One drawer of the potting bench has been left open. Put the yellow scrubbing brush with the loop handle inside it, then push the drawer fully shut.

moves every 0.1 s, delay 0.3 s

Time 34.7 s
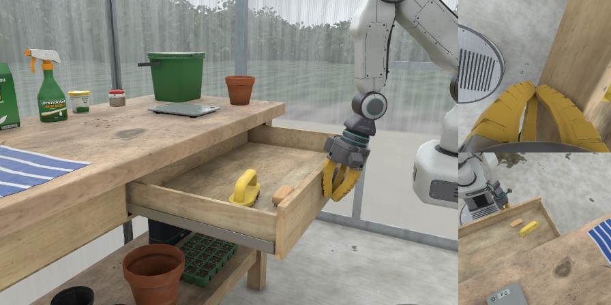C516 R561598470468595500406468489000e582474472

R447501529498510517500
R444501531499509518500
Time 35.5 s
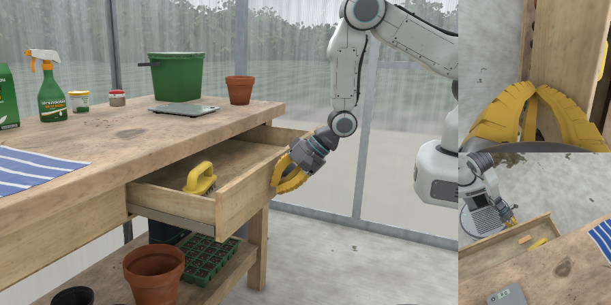C516 R525600490432572509428431504001e572490484

R445497534503505518500
R445497534503504518500
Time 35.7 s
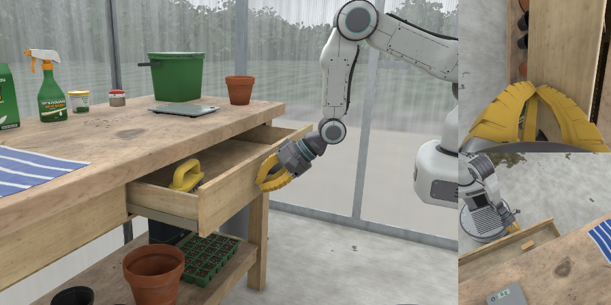C516 R515600495424564513436423505001e570496487

R446496534503504518500
R451496531502504515500
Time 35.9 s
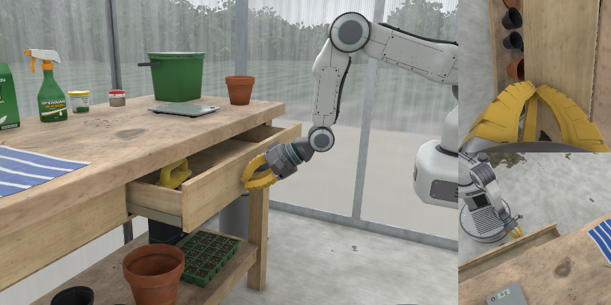C516 R507601499419556515444418505001e569499488

R456496529502503512500
R460495527501503509500
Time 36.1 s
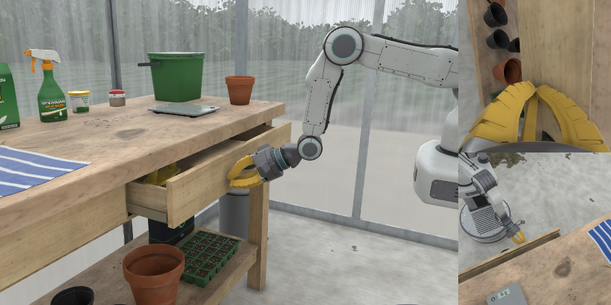C516 R495601506412543519457410503000e566511491

R463495525500503506500
R469495522
